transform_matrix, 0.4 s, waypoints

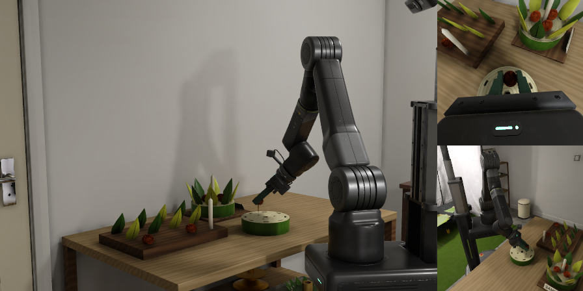R 250 -478 101, 67 -27 -69, -37 -93 1, 28. Base. Camera 536 1431 533, -8 -99 -13, -100 8 -1
matrix: 0.645 -0.372 0.668 0.250 -0.254 -0.928 -0.273 -0.478 0.721 0.006 -0.693 0.101; gripper: 0.028
base: 0.000 0.000 0.000

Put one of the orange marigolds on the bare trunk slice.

matrix: 0.645 -0.372 0.668 0.250 -0.249 -0.928 -0.277 -0.477 0.723 0.012 -0.691 0.097; gripper: 0.026
